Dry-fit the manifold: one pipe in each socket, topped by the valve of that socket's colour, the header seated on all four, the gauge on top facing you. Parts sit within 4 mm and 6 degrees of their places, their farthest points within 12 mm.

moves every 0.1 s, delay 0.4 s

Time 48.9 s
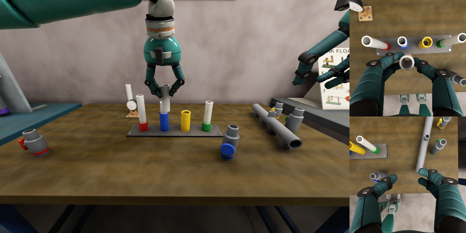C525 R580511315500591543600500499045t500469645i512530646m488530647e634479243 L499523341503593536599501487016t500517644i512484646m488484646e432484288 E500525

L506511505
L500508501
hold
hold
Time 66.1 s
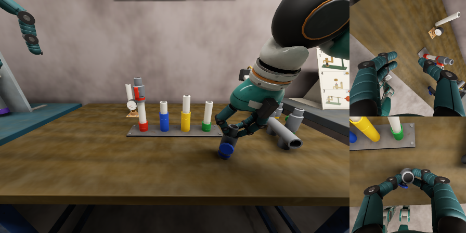C525 R541543316501591542600499499018t500481644i512516646m488515646e610503266 L425499310500591542564468569045t500532646i512470647m488470646e368458238 E500525

R461468518500490499500t500524489i500480491m500482492
R462471522500489499500t500525488i500479490m500481491
R463473527500489499500
R464475531500489500500
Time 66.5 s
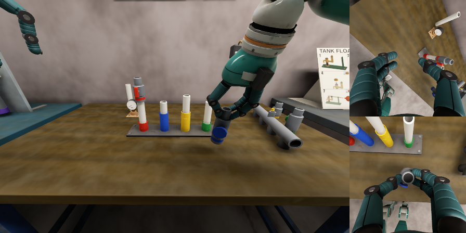C525 R529526320496591542599498513017t500482644i512516646m488515646e600496276 L425498310500591542564468569045t500532646i512470647m488470646e368458238 E500525

R464477533500489500500
R465478535500489499500
R466480536500489499500
R467485535500490500500
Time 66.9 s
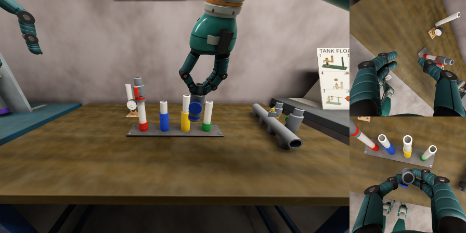C525 R515515329492591541596497527017t500482644i512516646m488515645e585487285 L425498310500591542564468569045t500532646i512470647m488470646e368458238 E500525

R470493532500491500500
R481503520501493500500
R492510509501496500500
R500510503
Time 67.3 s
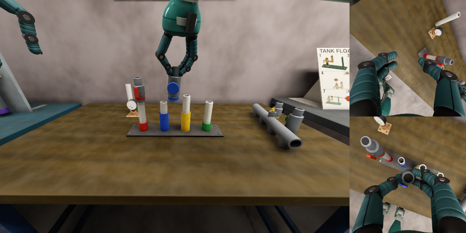C525 R499506344486592537590496543017t500482644i512516646m488515645e567477289 L425498310500591542564468569045t500532646i512470647m488470646e368458238 E500525

L500500500
hold
hold
R500502499497502496500
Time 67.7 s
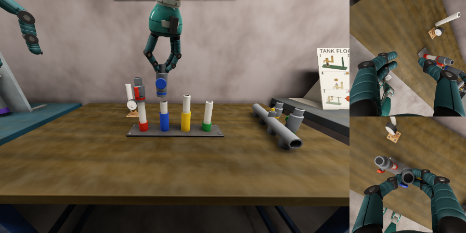C525 R492508352483592536586496551017t500482644i512516646m488515645e561476290 L425498310500591542564468569045t500532646i512470647m488470646e368458238 E500525

R500504499494503493500
R498504499495502495500
R499505500
R501506500
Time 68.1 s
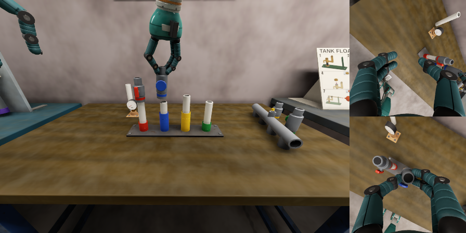C525 R492509352484592536586495550017t500482644i512516646m488515645e560475290 L424499310500591542564468569045t500532646i512470647m488470646e368458238 E500525

R501507500
R500508500
R499508500
R500509500e499508499
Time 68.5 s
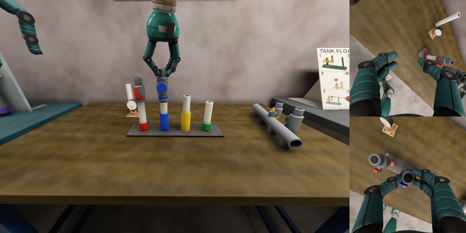C525 R492511351491595531587493548017t500482644i512516646m488515645e556475290 L424499310500591542564468569045t500532646i512470647m488470646e368458238 E500525

R500511500
R500513500
R500515500
R500515500
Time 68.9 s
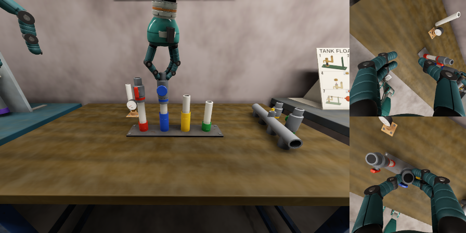C525 R492514351490594531587493548017t500482644i512516646m488515645e556477290 L424499310500591542564467569045t500532646i512470647m488470646e368458238 E500525

R500515500t500523489
R500515500
R500515500
Rt500525488i500480492m500482493
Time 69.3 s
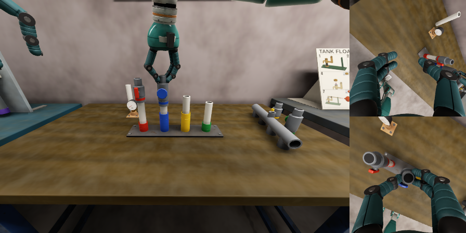C525 R492516352490594532587493548017t500482644i512516646m488515645e556479289 L424499310500591542564468569045t500532646i512470647m488470646e368458238 E500525

hold
hold
hold
R500509500t500519492i500485494m500486495
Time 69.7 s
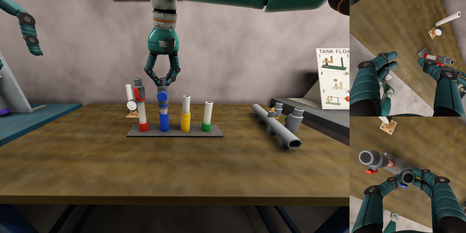C525 R492518352490594532587493548017t500482644i512516646m488515644e556479289 L424499310500591542564467569045t500532646i512470647m488470646e368458239 E500525

R500505500t500507498i500495499m500495499
R500502500t500499500i500501500m500501500
R501501500t500498500i500502500m500502500
Rt500497500i500502500m500503500
R500500500t500496500i500503500m500504500
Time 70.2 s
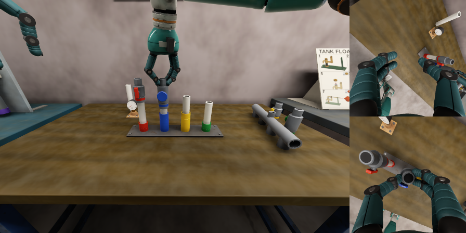C525 R492518351491594532587492548017t500482644i512517646m488516645e556479290 L424499310500591542564468570045t500532646i512470647m488470646e368458239 E500525

R500500500t500493501i500507500m500507501
hold
Rm500505501
R500498500
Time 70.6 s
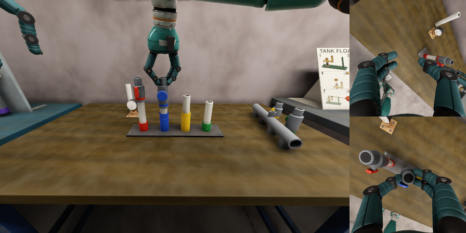C525 R492517351491595531587493548023t500479644i512519646m488518645e556479289 L424498310500591542564467569045t500532646i512470647m488470646e368458238 E500525

R500485501
R500471501
R500466500
R500471500
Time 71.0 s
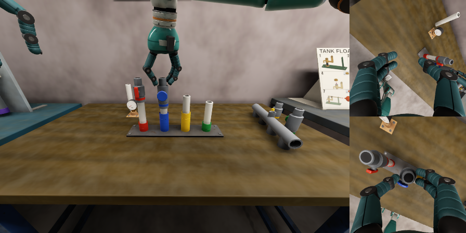C525 R492517351490595531587493548035t500473645i512526646m488525646e556479289 L424498310500591542564467569045t500532646i512470647m488470646e368458238 E500525

R500482500
hold
hold
hold
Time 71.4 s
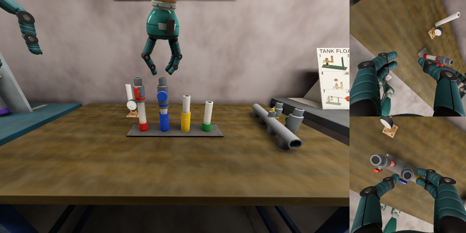C525 R492505351490595531587493548036t500473645i512526646m488525646e555471290 L424499310500591542564467569045t500532646i512470647m488470646e368458238 E500525

hold
hold
hold
R500502500
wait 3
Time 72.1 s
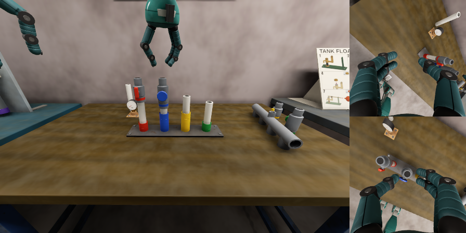C525 R492502351490595531587493548036t500473645i512526646m488525646e555470290 L424499310500591542564467569045t500532646i512470647m488470646e368458238 E500525

B503499500
B513496500
R501501502 B527491500
B540486500
B550483499
